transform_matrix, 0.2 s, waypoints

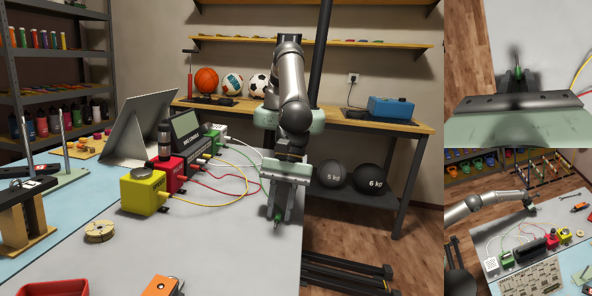R 833 98 16, 41 -2 -91, -5 -100 0, 28. Base. Camera 1398 118 347, -91 -26 -32, -29 95 5
matrix: 0.912 -0.050 0.406 0.833 -0.047 -0.999 -0.019 0.098 0.407 -0.002 -0.913 0.016; gripper: 0.028
base: 0.000 0.000 0.000

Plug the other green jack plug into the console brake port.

gripper: 0.000
